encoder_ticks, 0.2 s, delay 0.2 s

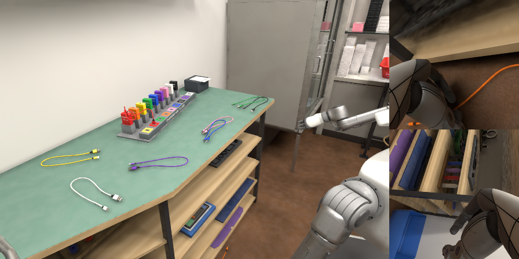R joints 81 85 -101 114 27 -5 4, 694 -306 609, 76 -9 -65, 12 99 0, 10, tips 15 32 134, 16 69 136, 7 47 81, -11 44 71. L joints 1 32 -37 53 -14 -45 118, 402 544 5, 1 0 -100, -39 -92 0, 5, tips 17 -36 122, 18 -67 123, 7 -47 80, -11 -43 72. Torso joints 286. Base. Camera -220 891 1373, 79 -39 -48, -47 -88 -4
2967,3014,898,3346,2356,1987,2093,10,15,32,134,16,69,136,7,47,81,-11,44,71,2055,2417,1622,2655,1891,1537,3388,5,17,-36,122,18,-67,123,7,-47,80,-11,-43,72,286,0,0,2048

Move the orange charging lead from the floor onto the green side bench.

2967,3014,899,3346,2355,1987,2093,11,16,31,134,16,69,136,7,47,80,-11,43,71,2055,2417,1621,2652,1889,1543,3387,1,18,-39,123,19,-62,124,7,-47,81,-11,-43,72,286,0,0,2048
